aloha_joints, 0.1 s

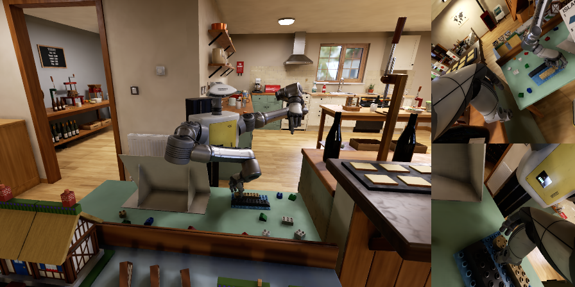R joints 83 58 -85 124 134 -71 -102, 394 -126 32, -9 15 -98, -97 21 12, 51, tips 13 17 134, 25 85 135, 6 85 135, -11 43 71. L joints 74 83 -27 137 107 -78 35, 461 200 340, 0 0 -100, -71 71 0, 34, tips 13 -16 134, 16 -85 135, 7 -47 80, -11 -44 71. Torso joints 551. Base. Camera 1141 -847 637, -75 58 -30, 61 79 0
[1.294, 1.451, -0.470, 2.396, 1.876, -1.368, 0.607, 0.33, 0.013, -0.016, 0.134, 0.016, -0.085, 0.135, 0.007, -0.047, 0.080, -0.011, -0.044, 0.071, 1.451, 1.011, -1.490, 2.158, 2.337, -1.239, -1.772, 0.50, 0.013, 0.017, 0.134, 0.025, 0.085, 0.135, 0.006, 0.085, 0.135, -0.011, 0.043, 0.071, 0.551, 0.000, 0.000, 0.000]

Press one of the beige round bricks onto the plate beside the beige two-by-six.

[1.294, 1.451, -0.470, 2.397, 1.876, -1.368, 0.607, 0.33, 0.013, -0.016, 0.134, 0.016, -0.086, 0.135, 0.007, -0.047, 0.080, -0.011, -0.044, 0.070, 1.451, 1.011, -1.490, 2.158, 2.337, -1.239, -1.772, 0.39, 0.014, 0.024, 0.134, 0.025, 0.078, 0.135, 0.006, 0.078, 0.135, -0.011, 0.043, 0.071, 0.551, 0.000, 0.000, 0.000]
